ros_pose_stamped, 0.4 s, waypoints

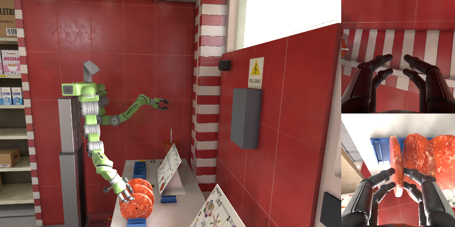R 390 -639 169, 49 21 -85, -10 98 18, 13, tips 18 -14 147, 18 15 147, -18 15 147, -18 -14 146. L 667 169 590, 87 43 -26, 23 11 97, 23, tips 19 19 146, 18 -20 147, -18 -20 147, -18 20 147. Base. Camera 484 -1811 864, 11 98 -17, 99 -11 1
right_pose: {position: {x: 0.3901, y: -0.6392, z: 0.1686}, orientation: {x: -0.024, y: 0.960, z: 0.102, w: 0.259}}
right_gripper: {position: 0.0129}
right_thumb: {thumb_x: 0.0184, thumb_y: -0.0137, thumb_z: 0.1468}
right_index: {index_x: 0.0184, index_y: 0.0152, index_z: 0.1470}
right_middle: {middle_x: -0.0184, middle_y: 0.0154, middle_z: 0.1467}
right_ring: {ring_x: -0.0184, ring_y: -0.0142, ring_z: 0.1465}
left_pose: {position: {x: 0.6665, y: 0.1691, z: 0.5898}, orientation: {x: 0.420, y: 0.674, z: 0.517, w: 0.322}}
left_gripper: {position: 0.0230}
left_thumb: {thumb_x: 0.0187, thumb_y: 0.0194, thumb_z: 0.1462}
left_index: {index_x: 0.0184, index_y: -0.0196, index_z: 0.1468}
left_middle: {middle_x: -0.0184, middle_y: -0.0195, middle_z: 0.1467}
left_ring: {ring_x: -0.0184, ring_y: 0.0196, ring_z: 0.1465}
base: {forward: 0.0000, left: 0.0000, turn_left: 0.000}

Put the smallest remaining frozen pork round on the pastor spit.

right_pose: {position: {x: 0.3905, y: -0.6390, z: 0.1674}, orientation: {x: -0.024, y: 0.960, z: 0.103, w: 0.258}}
right_gripper: {position: 0.0000}
right_thumb: {thumb_x: 0.0184, thumb_y: 0.0188, thumb_z: 0.1262}
right_index: {index_x: 0.0184, index_y: -0.0297, index_z: 0.1143}
right_middle: {middle_x: -0.0184, middle_y: -0.0295, middle_z: 0.1150}
right_ring: {ring_x: -0.0184, ring_y: 0.0290, ring_z: 0.1165}
left_pose: {position: {x: 0.6671, y: 0.1685, z: 0.5896}, orientation: {x: 0.420, y: 0.674, z: 0.517, w: 0.321}}
left_thumb: {thumb_x: 0.0187, thumb_y: 0.0195, thumb_z: 0.1471}
left_index: {index_x: 0.0184, index_y: -0.0199, index_z: 0.1464}
left_middle: {middle_x: -0.0184, middle_y: -0.0203, middle_z: 0.1465}
base: {forward: 0.0000, left: 0.0000, turn_left: -0.001}
